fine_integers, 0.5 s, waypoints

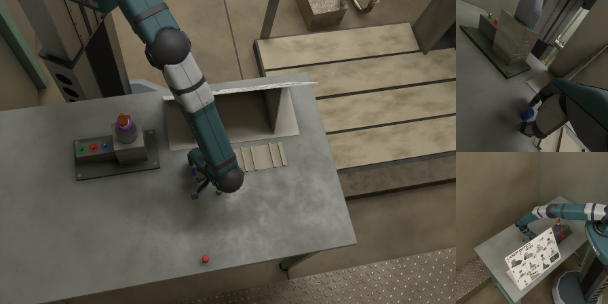R 445 -282 22, -10 -10 -99, -72 69 0, 23, tips 15 21 124, 15 73 125, 6 44 74. Base. Camera 605 -679 1296, -7 36 -93, 93 37 8
44462,-28176,2193,11808,-27711,769,2277,1481,2065,12426,1526,7317,12536,647,4368,7391,0,0,0

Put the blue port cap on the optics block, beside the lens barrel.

44482,-28159,2185,11809,-27710,770,1188,1491,2763,12379,1530,6616,12492,645,4369,7402,0,0,-3
